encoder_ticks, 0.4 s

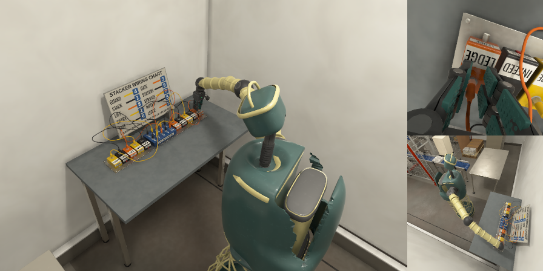R joints 103 47 31 43 -42 -56 -11, 899 -766 924, 18 -4 -98, 15 99 -1, 21. Torso joints 723. Base. Camera -202 829 2212, 42 -65 -63, -83 -55 1
3215,2578,2397,2532,1568,1415,1919,21,723,0,0,2048

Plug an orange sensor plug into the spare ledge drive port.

3283,2593,2378,2578,1541,1398,1943,21,724,0,0,2048
